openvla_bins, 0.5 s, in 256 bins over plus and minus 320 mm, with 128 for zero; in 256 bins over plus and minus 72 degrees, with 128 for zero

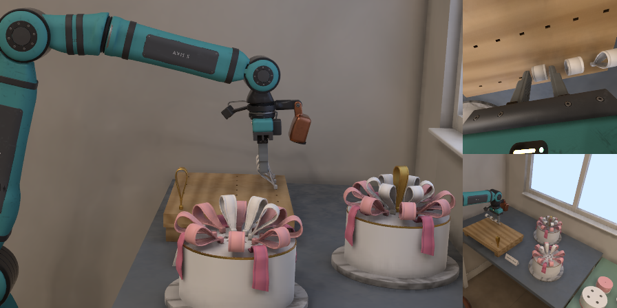R 78 29 1870, 3 98 20, 2 -20 98, 33. Base. Camera 521, 3 -98 -20

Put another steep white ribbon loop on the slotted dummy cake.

128 129 128 128 128 128 70 128 128 128
